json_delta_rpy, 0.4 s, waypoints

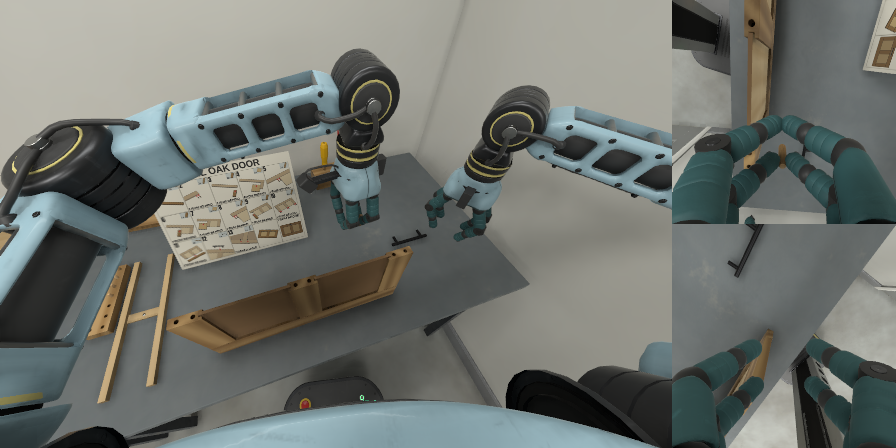R 399 -280 298, -1 1 -100, -71 -71 0, 36, tips 19 -26 131, 19 26 131, -19 26 131, -19 -26 131. L 402 -70 342, 0 1 -100, 95 31 0, 0, tips 19 5 131, 19 -8 131, -19 -11 132, -19 9 131. Base. Camera 131 -13 667, 62 -6 -78, -10 -99 0

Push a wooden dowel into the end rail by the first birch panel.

{"right": {"position": {"x": -0.8, "y": 1.3, "z": 0.6}, "rotation": {"roll": -0.2, "pitch": 0.0, "yaw": 0.0}, "thumb": {"thumb_x": 0.0, "thumb_y": 0.2, "thumb_z": 0.3}, "index": {"index_x": 0.0, "index_y": -0.1, "index_z": 0.1}, "middle": {"middle_x": 0.0, "middle_y": 0.0, "middle_z": -0.1}, "ring": {"ring_x": 0.0, "ring_y": -0.6, "ring_z": -0.1}}, "left": {"position": {"x": -0.8, "y": 1.6, "z": 0.5}, "rotation": {"roll": -0.1, "pitch": 0.0, "yaw": 0.0}, "thumb": {"thumb_x": 0.0, "thumb_y": -2.4, "thumb_z": -1.0}, "index": {"index_x": 0.0, "index_y": 4.1, "index_z": -1.9}, "middle": {"middle_x": 0.0, "middle_y": 6.6, "middle_z": -2.4}, "ring": {"ring_x": 0.0, "ring_y": -6.3, "ring_z": -2.3}}, "base": {"forward": -13.3, "left": -67.8, "turn_left": -4.0}}
